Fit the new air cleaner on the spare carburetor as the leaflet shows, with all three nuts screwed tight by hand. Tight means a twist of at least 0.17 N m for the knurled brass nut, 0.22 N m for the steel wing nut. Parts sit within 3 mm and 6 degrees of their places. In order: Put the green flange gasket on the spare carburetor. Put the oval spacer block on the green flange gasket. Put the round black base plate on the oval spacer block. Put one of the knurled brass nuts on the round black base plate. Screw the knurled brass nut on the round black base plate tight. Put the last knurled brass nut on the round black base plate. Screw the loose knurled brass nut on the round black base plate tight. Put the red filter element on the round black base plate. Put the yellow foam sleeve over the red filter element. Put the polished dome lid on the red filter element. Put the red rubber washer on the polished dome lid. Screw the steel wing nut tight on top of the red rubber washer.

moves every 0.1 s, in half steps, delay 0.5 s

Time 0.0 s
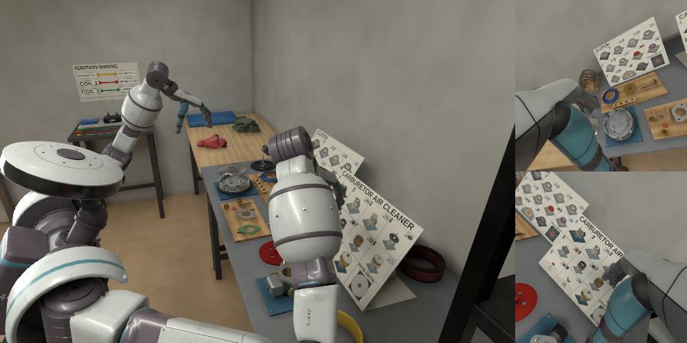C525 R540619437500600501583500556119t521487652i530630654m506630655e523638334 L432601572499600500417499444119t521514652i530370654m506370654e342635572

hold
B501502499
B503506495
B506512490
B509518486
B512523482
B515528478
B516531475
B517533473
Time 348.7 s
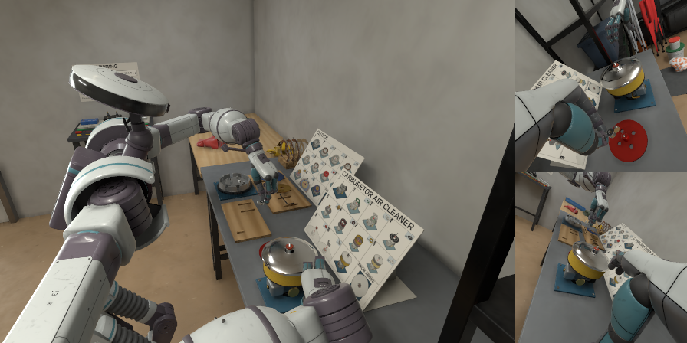C525 R530647375503597525513474596119t521461634i530655635m506655637e428606289 L508643490504600494431507572000t521450653i525432655m509445578e441605612

L530486409499480498500
L525492423501486497500
L518500439
L514506448499498498500t503487496e535496449
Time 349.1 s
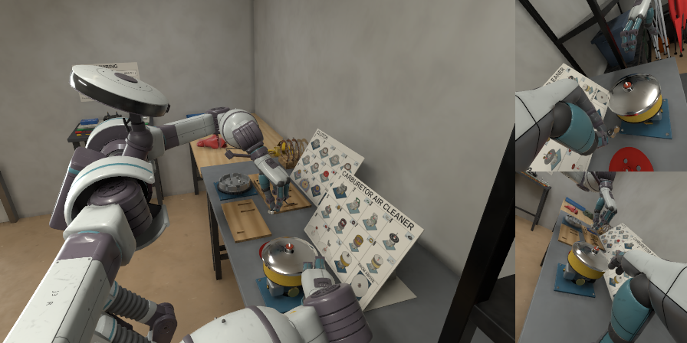C525 R530647375503597525513474596119t521461634i530655635m506655637e428606289 L516638469505600493419508559000t521450653i525432655m509445578e464600596

L511508452
L511510455
L510510457
L506506474500500500500
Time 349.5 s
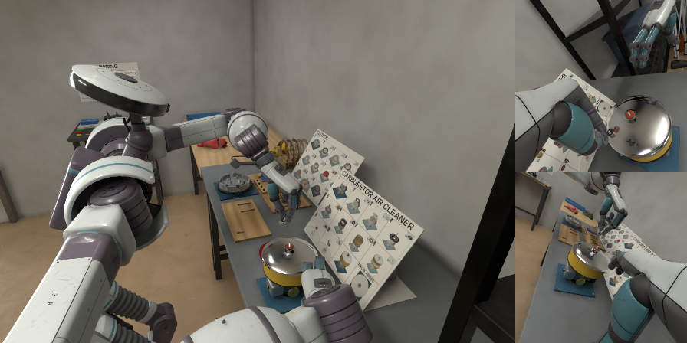C525 R530647375503597525513474596119t521461634i530655635m506655637e428606289 L522636450507600494413509548000t521450653i525432655m509445578e479598579

L502502492
hold
hold
hold
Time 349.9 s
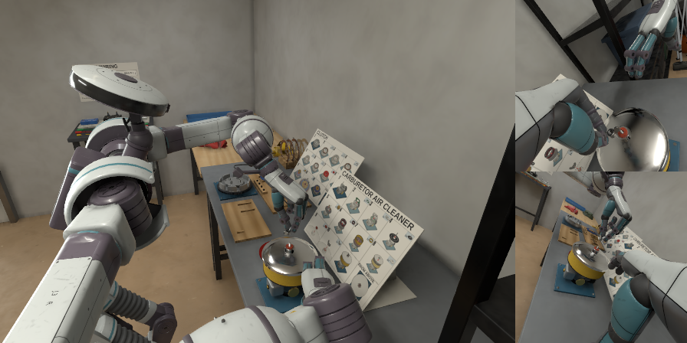C525 R530647375503597525513474596119t521461634i530655635m506655637e428606289 L525637440507600493413509548000t521450653i525432655m509445578e485598569

L499506498502500499500
L499512498505500497500
L500512500
L498508501
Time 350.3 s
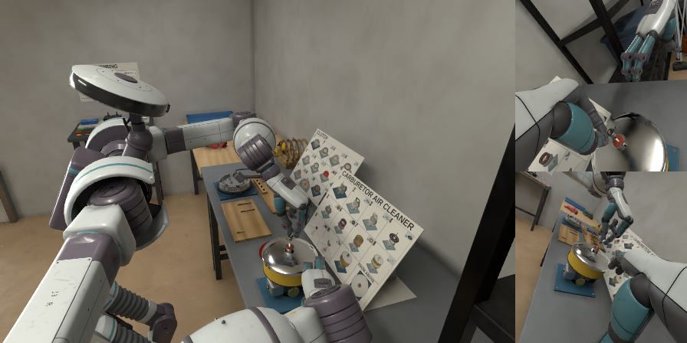C525 R530647375503597526513474596119t521461634i530655635m506655637e428606289 L525638438507600493413509548000t521450653i525432655m509445578e485599568

L499506503
hold
Lt504486495
hold
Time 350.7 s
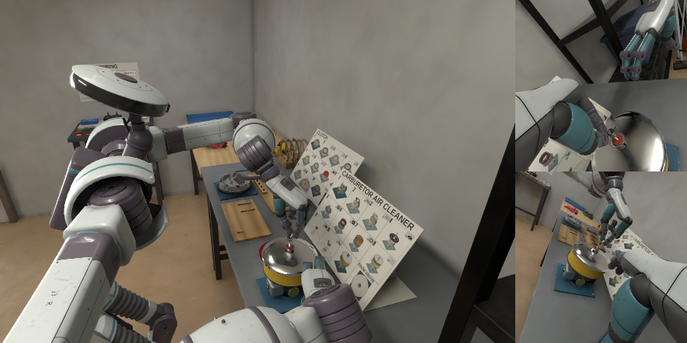C525 R530647375503597526513474596119t521461634i530655635m506655637e428606289 L525639438508600495413509548000t521450653i525432655m509445578e486599568

hold
hold
L502502499
L501504497
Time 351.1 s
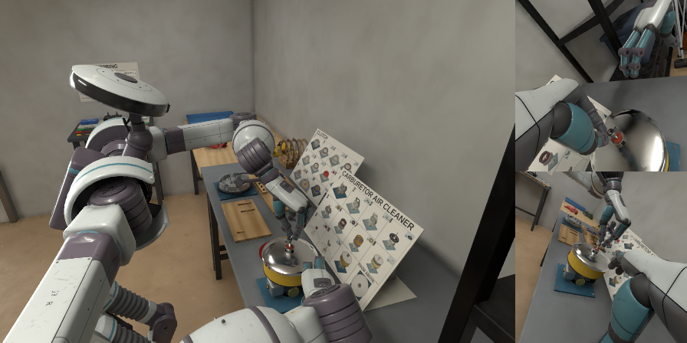C525 R530647375503597526513474596119t521461634i530655635m506655637e428606289 L525640438508600496413509548000t521450653i525432655m509445578e486599568

L499506498
L500506500
L501504502
L500506500
L500506500
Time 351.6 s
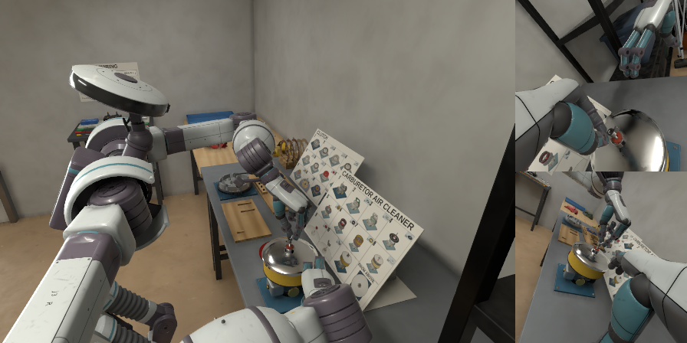C525 R530647375503597526513474596119t521461634i530655635m506655637e428606289 L525641438508600496413509548000t522450653i525432655m509445578e486599567

L500508500
hold
hold
L499506498
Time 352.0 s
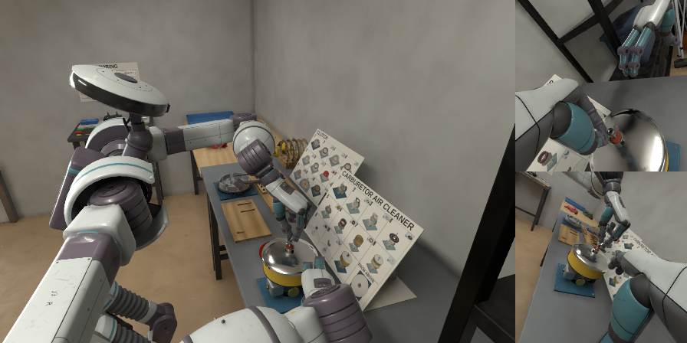C525 R530647375503597526513474596119t521461634i530655635m506655637e428606289 L525642438508600496413509548000t522450653i525432655m509445578e486600568

hold
hold
L499498498
L497490499
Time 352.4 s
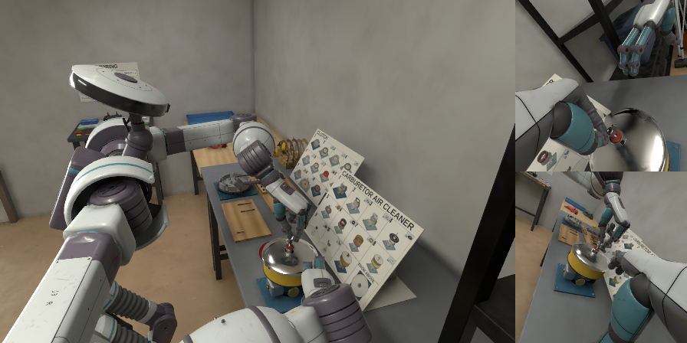C525 R530647375503597526513474596119t521461634i530655635m506655637e428606289 L526642438508600495413509548000t521450653i525432655m509445578e486601568

Le500488500
hold
hold
hold
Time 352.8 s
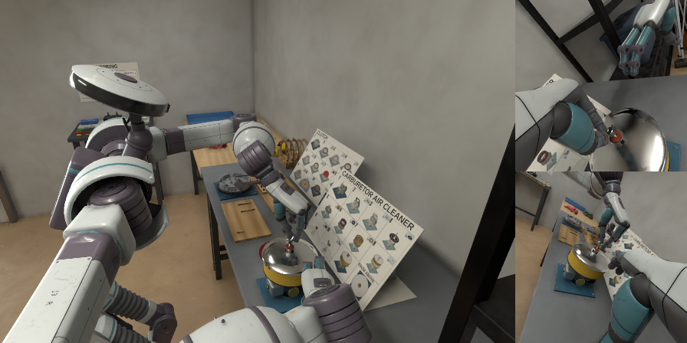C525 R530647375503597526513474596119t521461634i530655635m506655637e428606289 L526642438508600495413509548000t521450653i525432655m509445578e486600568

hold
hold
L502502499
L502504499
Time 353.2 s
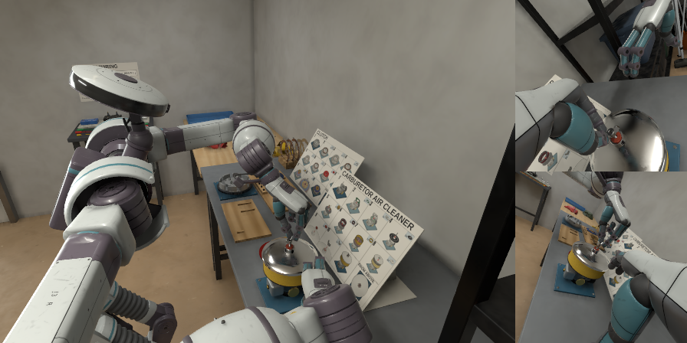C525 R530647375503597526513474596119t521461634i530655635m506655637e428606289 L525641438508600496413509548000t522450653i525432655m509445578e486599568

L500504500
L500504500
hold
hold
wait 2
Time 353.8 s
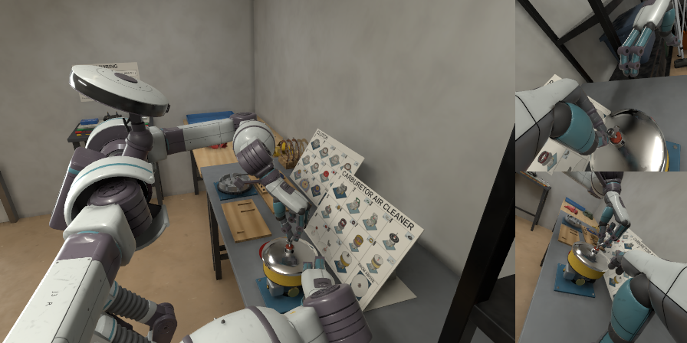C525 R530647375503597526513474596119t521461634i530655635m506655637e428606289 L526642438508600496413509548000t522450653i525432655m509445578e486599568

L498500501
hold
hold
hold
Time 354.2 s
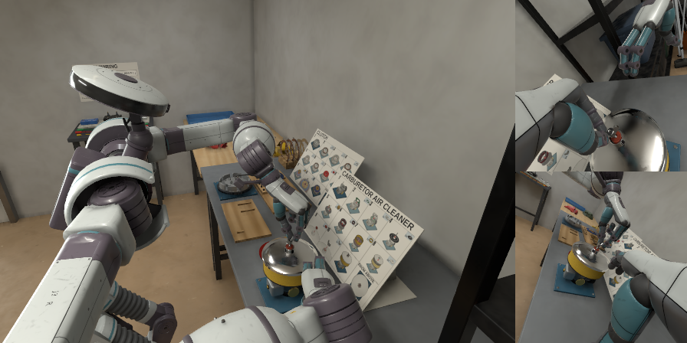C525 R530647375503597526513474596119t521461634i530655635m506655637e428606289 L526642438508600496413509548000t522450653i525432655m509445578e486600568

hold
hold
L500502500
L500504500
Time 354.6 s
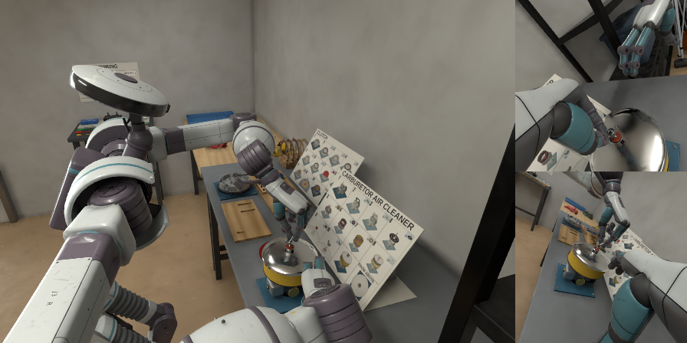C525 R530647375503597526513474596119t521461634i530655635m506655637e428606289 L525642438508600496413509548000t522450653i525432655m509445578e486600568

L500506500
hold
L500504500
L500504500
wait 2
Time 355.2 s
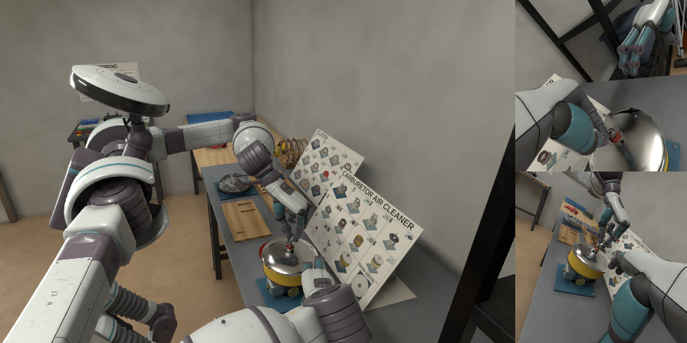C525 R530647375503597526513474596119t521461634i530655635m506655637e428606289 L525642438508600496413509548000t522450653i525432655m509445578e486600568

Lt502493498i501507498
L499502498t500499500i500500501
L494500494t500501500i500499500
L488502486
L481502483t501501500i500500499
L476502482t502501500i500500499
L471500482t503505500i500499499m500500501
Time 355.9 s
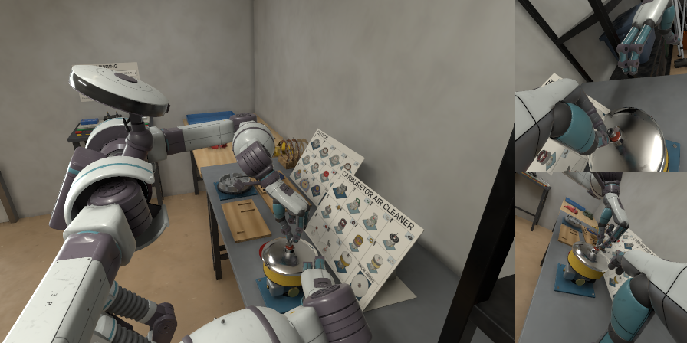C525 R530647375503597526513474596119t521461634i530655635m506655637e428606289 L525643438508600496413509548000t522450653i524431655m509445578e486600568

L470500485t503510500i500498498m500500502
L469502490t501513500i500497497m500501509e503492494
L468502500t500512500i500492497m500501506
L467500515t499510500i499490497m500503506
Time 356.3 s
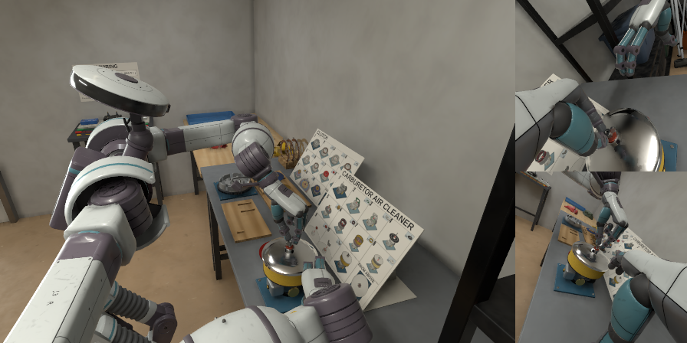C525 R530647375503597525513474596119t521461634i530655635m506655637e428606289 L523643436508600496413509548000t519452653i524425656m509445578e487601566

L470500529i499493498m500500507
L485498539
L503498542i499502500
L527498538i498504500
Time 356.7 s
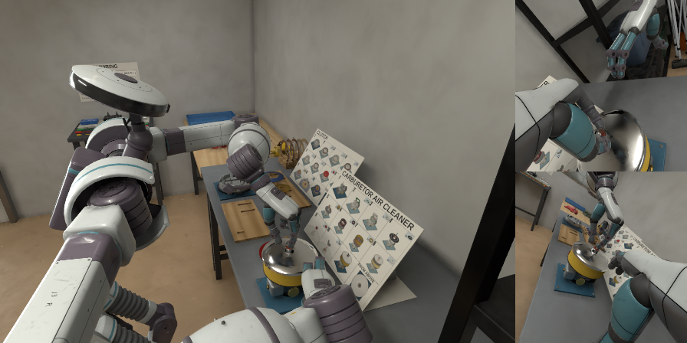C525 R530647375503597526513474596119t521461634i530655635m506655637e428606289 L517643433508600496413509548011t522463653i523417655m509445584e488600564

L540500525i498504501m500500501e489496518
L546502503e502494496
L540502481
L523502464i498498501
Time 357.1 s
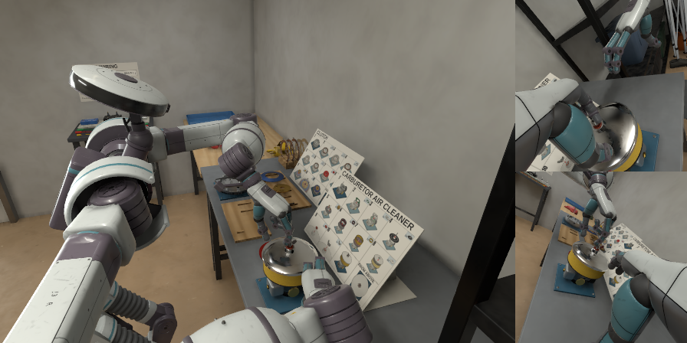C525 R530647375503597526513474596119t521461634i530655635m506655637e428606289 L512643439508600495413509549024t521471653i524407653m509446592e484601571

L503502457i498497501
L482502462i498498501
L467500475i499499501
L458500495e502494499
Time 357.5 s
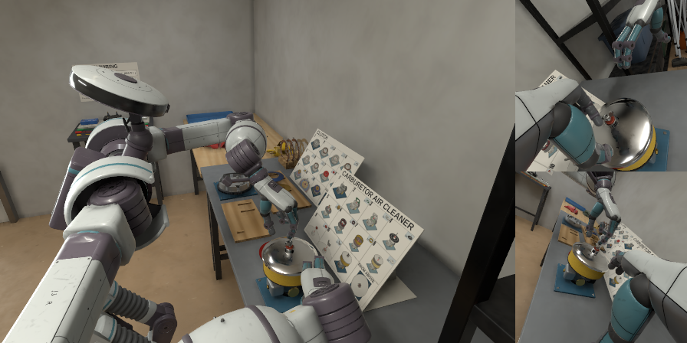C525 R530647376503597525513474596119t521461634i530655635m506655637e428606290 L519643442508600495413509548021t521471653i523414653m509446593e484600572

L460500514
L474500531i500504499
L491500540i500507499
L512500541i499507499
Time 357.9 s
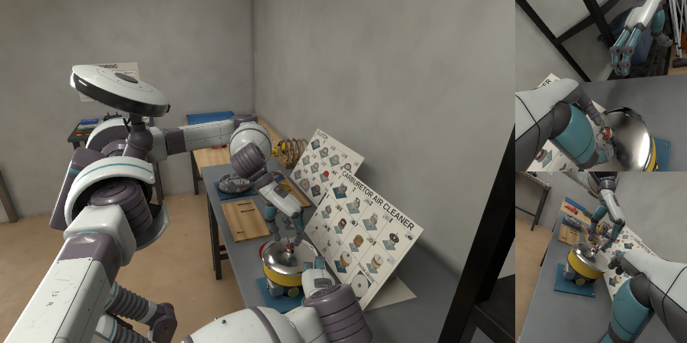C525 R530647375503597526513474596119t521461634i530655635m506655637e428606289 L519643434508600496413509548023t521471653i522410655m509446593e488601565

L532500535i499505499
L544500516e494496506
L544502493i499499500e506494487
L532502472i498497500e517496469
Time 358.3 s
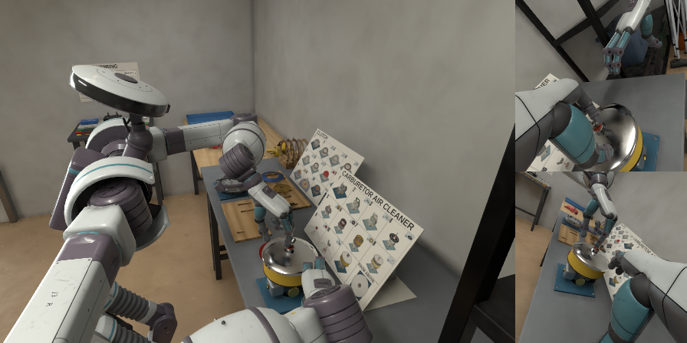C525 R530647375503597526513474596119t521461634i530655635m506655637e428606289 L512643437508600495413510549024t521471653i523408656m509446593e485601570

L516502460i498495501e523502464
L495500459i498494501e522498462
L473500465i498495501e518496467
L460498484i498497500
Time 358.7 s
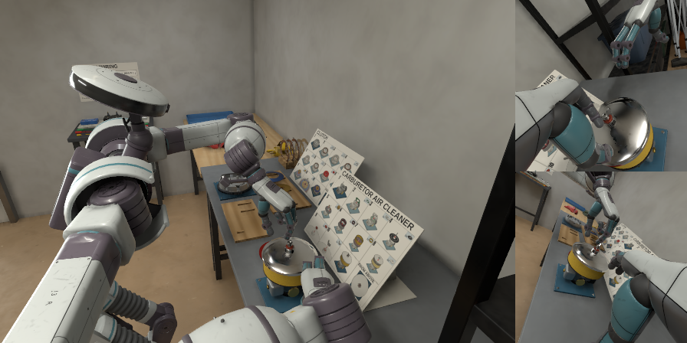C525 R530647376503597525513474596119t521461634i530655635m506655637e428606289 L518643443508600495413509548019t521471653i523418654m509446593e483600572

L457500502
L466500522i499502499
L479500535i499505499
L499500542i500507499
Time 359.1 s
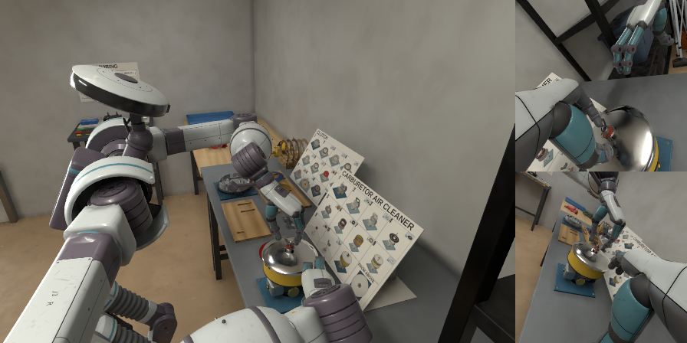C525 R530647375503597526513474596119t521461634i530655635m506655637e428606289 L520643435508600496413509548022t521471653i522412655m509446593e487600565

L522500543i499509499e478498538
L538502529e487496521
L544502509e499496498
L538502482
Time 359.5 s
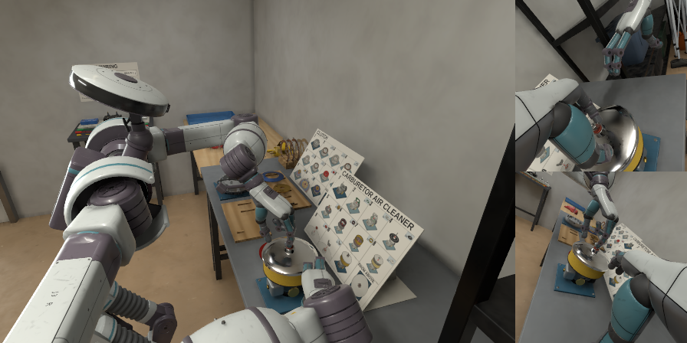C525 R530647375503597526513474596119t521461634i530655635m506655637e428606289 L513643436508600495413510548025t521471653i522406655m509446593e485601568

L528502465i498497500
L505502458i498495500
L486500460i498495500
L468500472i498495500
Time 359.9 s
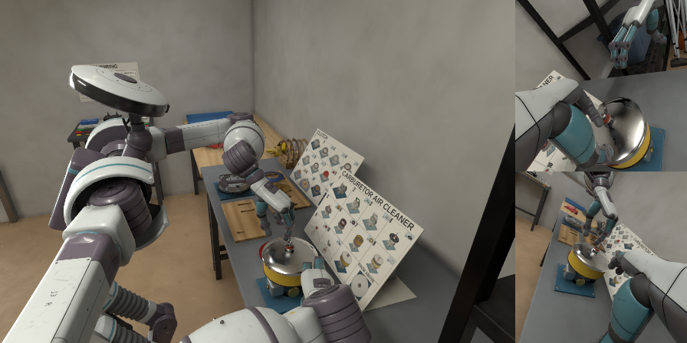C525 R530647376503597526513474596119t521461634i530655635m506655637e428606290 L517643443508600495413509548020t521471653i523417654m509446593e483600573

L459500489
L460500511i499501500e494494513
L469500530
L488500539i499506500
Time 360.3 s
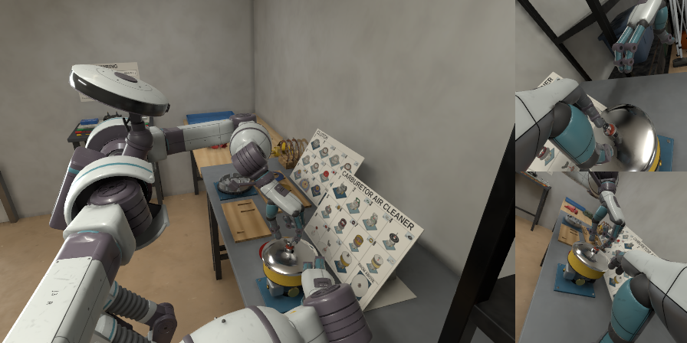C525 R530647375503597525513474596119t521461634i530655635m506655637e428606289 L521644436508600496413509548021t521471653i522414654m509446593e487601566

L509500543i499507500
L531500538i499507499
L543500522
L544500495e506496490
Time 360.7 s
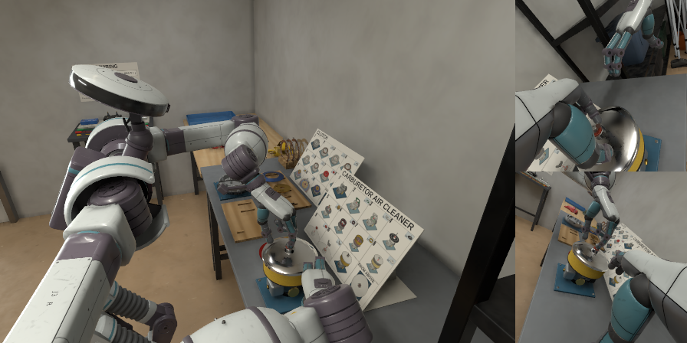C525 R530647375503597526513474596119t521461634i530655635m506655637e428606289 L513644435508600496413510548024t521471653i521407655m509446593e486600567

L536502474i498497500e515494475
L517502462i498495501e521496465
L499502459i498494501e523498459
L477500465i498494501e518498467
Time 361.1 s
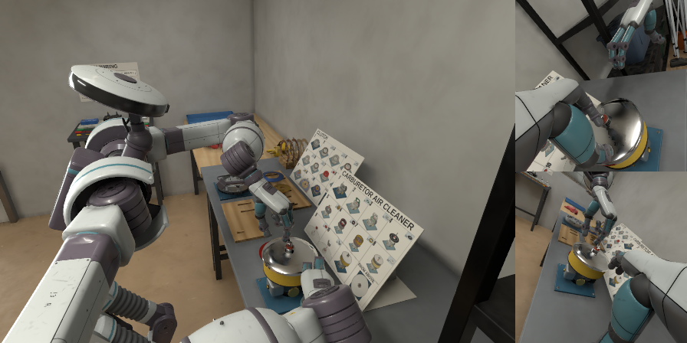C525 R530647375503597526513474596119t521461634i530655635m506655637e428606289 L515644443508600495413509548020t521471653i523416654m509446593e482601573

L462500478e510498478
L458500499e500498500
L461500520
L476500535i499504499
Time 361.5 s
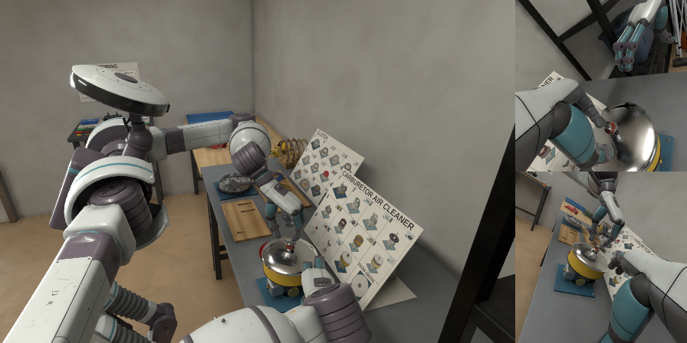C525 R530647375503597525513474596119t521461634i530655635m506655637e428606289 L521644438508600496413509548020t521471653i523415654m509446593e486600567

L495500542i500507499
L520500542i499509498
L537500532i499506499
L543502510e498496504
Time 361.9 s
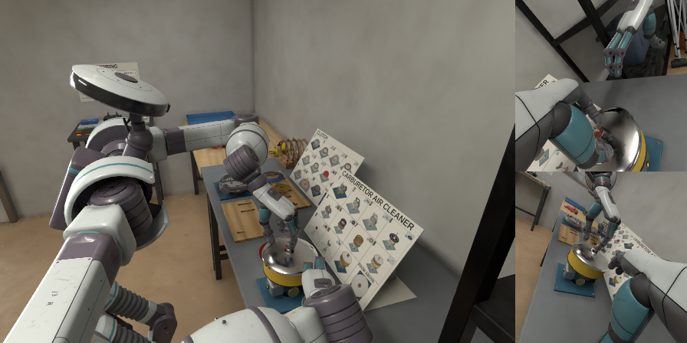C525 R530647375503597526513474596119t521461634i530655635m506655637e428607289 L514644435508600496413509548024t521471653i521407656m509446593e487600566

L541502488
L528502468i498497501
L513502458i498495501
L498502464i498494501
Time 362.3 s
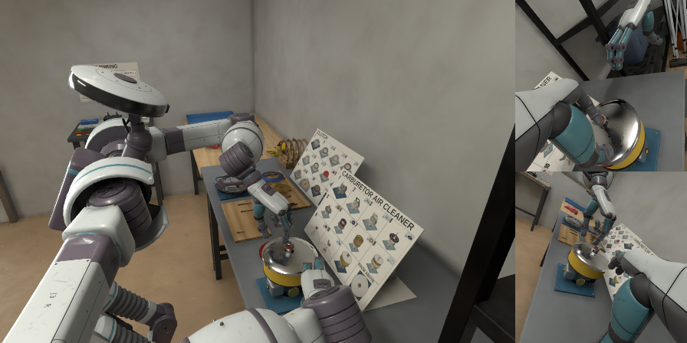C525 R530647375503597526513474596119t521461634i530655635m506655637e428607289 L514644442508600495413509549021t521471653i523415654m509446593e482601573

L489500474i498495500
L490498487
hold
hold
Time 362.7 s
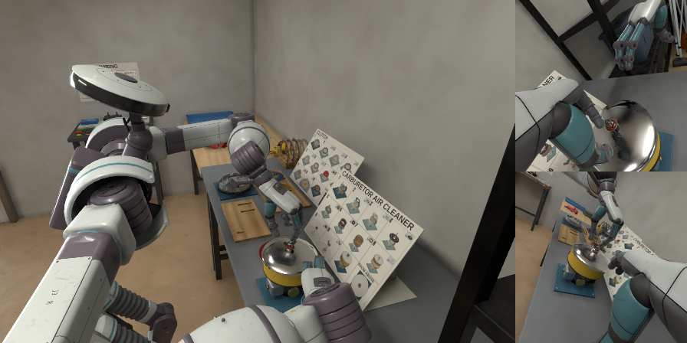C525 R530647375503597525513474596119t521461634i530655635m506655637e428606289 L521644439508600496413509548019t521471653i523417654m509446593e486601568

Li499502500
L502500499t500498500i499501500
L510500501502494503500t500499500i500502500
L520498502504490507500t501492499i501509499m500500498
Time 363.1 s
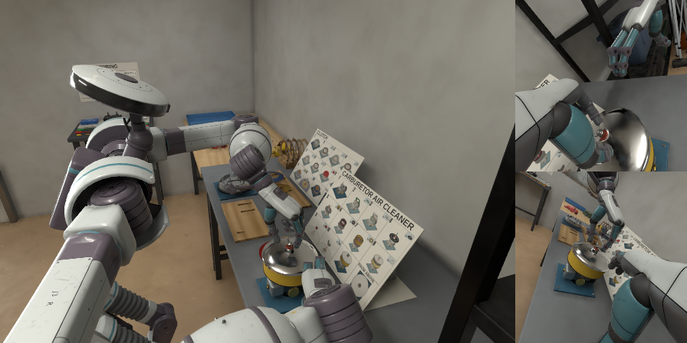C525 R530647375503597526513474596119t521461634i530655635m506655637e428606289 L520644434508600496413509548023t521471653i522410655m509446593e487601565

L519498501503492505500t502482496i503519496m500500496
L511500498501498502500t503470491i505529491
L504500500500506500500t499504501i499498501m500500502
L500500500500512500500t499507502i499494502e495498512
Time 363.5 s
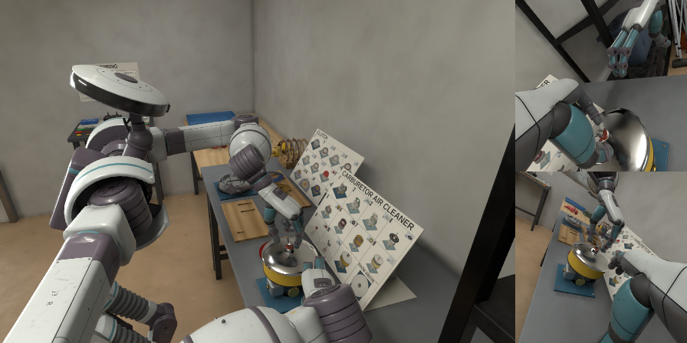C525 R530647375503597526513474596119t521461634i530655635m506655637e428606289 L521644434507600496412508546022t521470653i522410655m509446593e488601564

L500502500500522500500t499510503i499493502m500500501
L500502500500530500500t500500501i500503500m500500498
L501500502499532498500t500496499i500505499m500500496
L501500502500532500500t499502501i499495501m500500502e488504523
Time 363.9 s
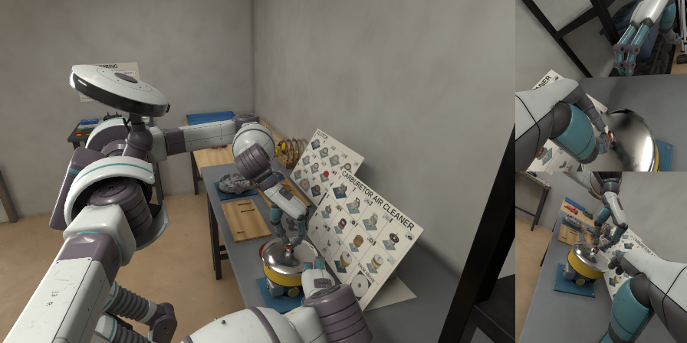C525 R530647375503597526513474596119t521461634i530655635m506655637e428606289 L524643435505600498411505545000t523451649i525430651m509446590e488600563

L501500502498534501500i499497501
L502498499498534501500t500498500i500501500m500500503
L500500500498532501500t502483495i503517495m500500497
L501500502500532500500t503470489i505528489
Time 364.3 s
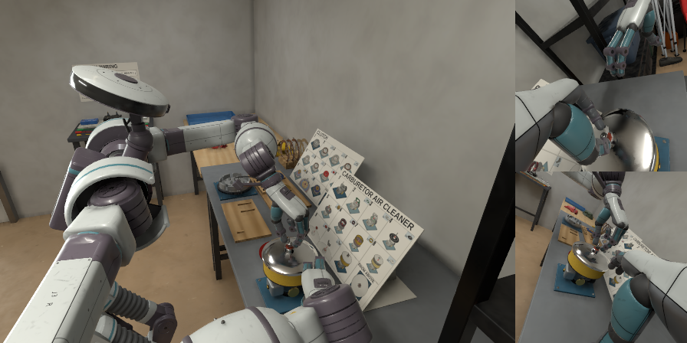C525 R530647375503597526513474596119t521461634i530655635m506655637e428607289 L523644435505600497421505562004t522459652i524425653m509446590e486601567

L501502502500534500500t503471488i505527488m500500496e495504507
L500502500498534501500t501482493i503517493m500500496
L499502498499534503500t502483493i503517493m500500496
L499502498501534502500t499509503i498490503m500500505
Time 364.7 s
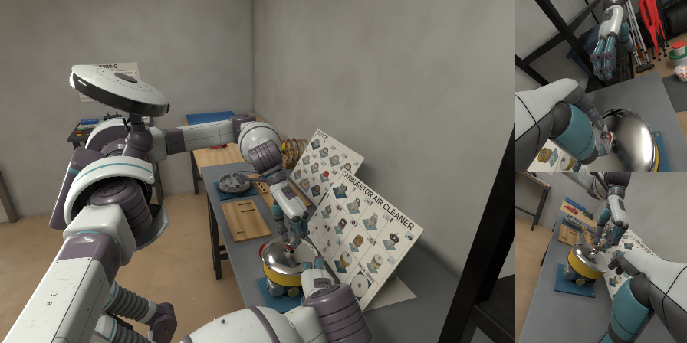C525 R530647375503597526513474596119t521461634i530655635m506655637e428606289 L523644434504600496439505579002t522458652i524426653m509446592e485602570

L499502498500532500500t500500501i500500501m500500504
L500504500500532500500t500491497i501509497m500500499
L499504503501534502500t500493498i501510497
L500504500501534502500t500496499i501505498e509516483
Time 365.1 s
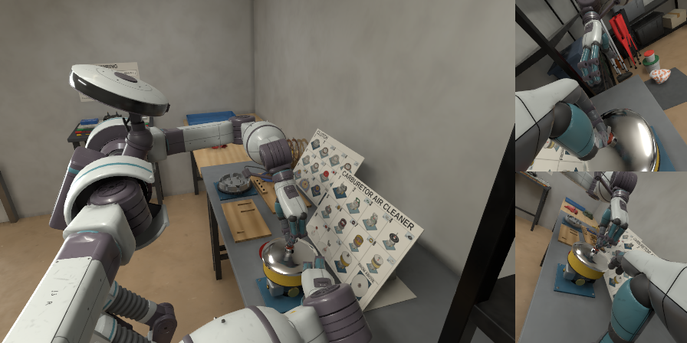C525 R530647375503597526513474596119t521461634i530655635m506655637e428606289 L524643435502600495461506592000t523448649i525433651m509446586e484604570

L500504500501534502500t500501501i500501500m500500496
L500504500500532500500t500503502i500499501m500500496
L500504500500532500500t499505502i500498501m500500496
L500504500501534502500m500499497
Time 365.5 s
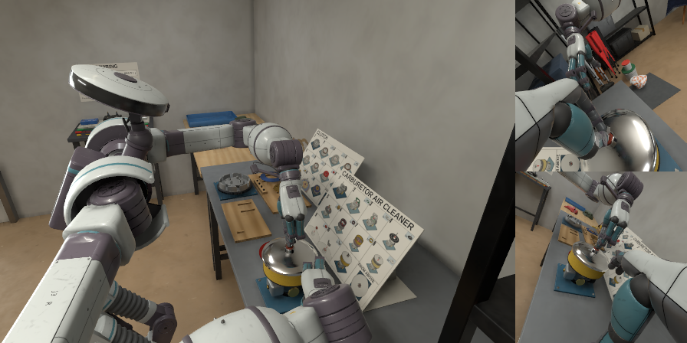C525 R530647375503597526513474596119t521461634i530655635m506655637e428606289 L523643435502600495485505599000t522448650i525431653m509446587e485608568

L500506500501534502500i500498501m500499500e513510471
L500506500503534501500t499505502m500500503
L501506502503534501500t498505502m500501505
L501506502501530502500t498505502i499500500m500501505
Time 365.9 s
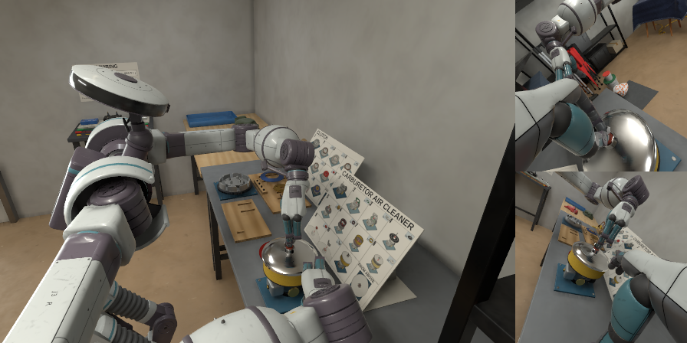C525 R530647375503597526513474596119t521461634i530655635m506655637e428606289 L523643434501600494509506599000t523449651i525429654m509446583e487612564

L501506502501518502500
Lt498505501m500500503
L503506501502502499500i500500499
Lm500500502
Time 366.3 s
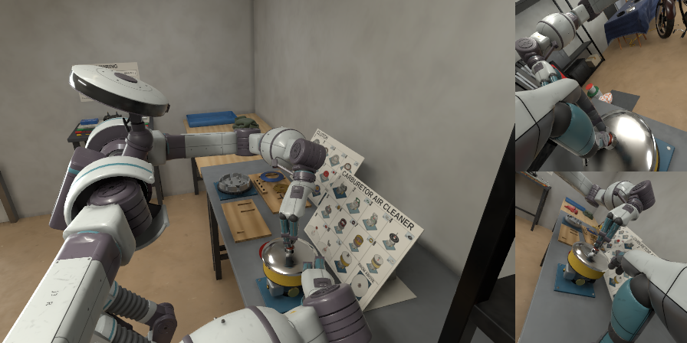C525 R530647375503597525513474596119t521461634i530655635m506655637e428606289 L523643434499600494534506594000t523450652i524426655m509446585e490614558

hold
Li500500501m500500501
L501504502t498507502i500499501m500500502
L501502502503496501500t498510502i500497501
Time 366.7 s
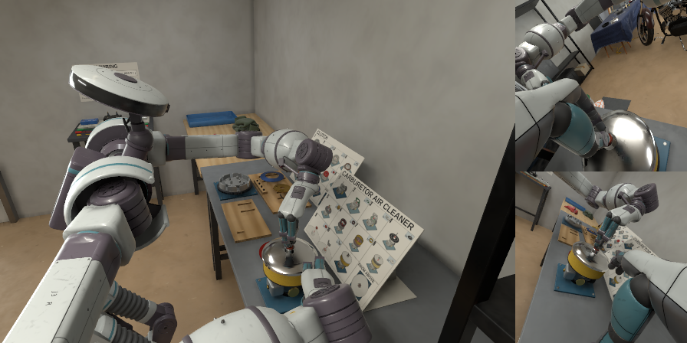C525 R530647375503597526513474596119t521461634i530655635m506655637e428606289 L523643434498600494542506591000t523450652i524426655m509446589e491615556

L503502501501486502500t498512502i499496500m499500503
L503502501500476500500t498510501
L501504502500482500500t499505500
L501506502i500499500e496494509
L500508500e499496503
L502506499
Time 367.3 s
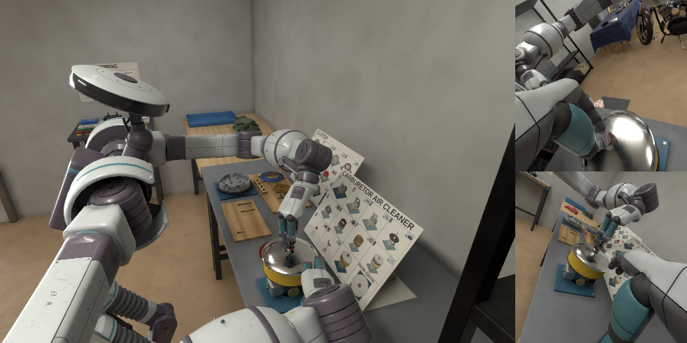C525 R530647375503597526513474596119t521461634i530655635m506655637e428606289 L523643434498600495540505591002t522457653i524423655m509446591e491614557

L502506499
L500504500
hold
hold
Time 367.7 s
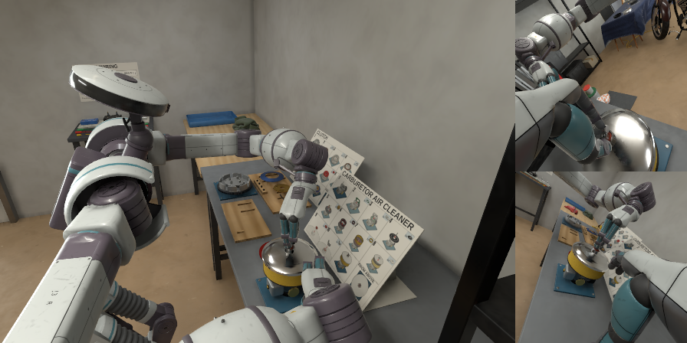C525 R530647375503597526513474596119t521461634i530655635m506655637e428606289 L524644435498600495531505595009t521463653i523421655m508446593e490613559

hold
L499502498
Lt500498500i500503500
Lt500494500i500506500
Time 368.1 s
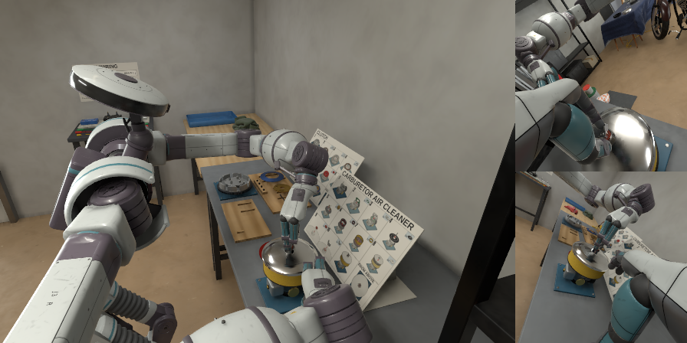C525 R530647375503597526513474596119t521461634i530655635m506655637e428606289 L524645435498600495531505595009t521463653i523421655m508446593e490614559

hold
Lt500495500
Lt501497499i501505498m500500499
Lt501495498i501507498m500500497
Lt501493498i502509498m501501496
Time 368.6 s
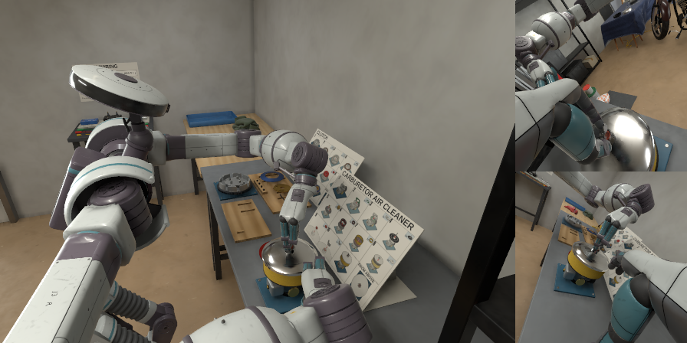C525 R530647375503597526513474596119t521461634i530655635m506655637e428606289 L523646434498600495531505595008t521463653i523422655m508446593e490614559

Lt500492498i501509498m501500496
L500500500500502500500t500491498i501510497m500500496
L500500500500512500500t501490498i501510497m500500496
L500500500500526500500t501489497i502511496m500500496
L502500499500532500500t501491497i501509497m500500496
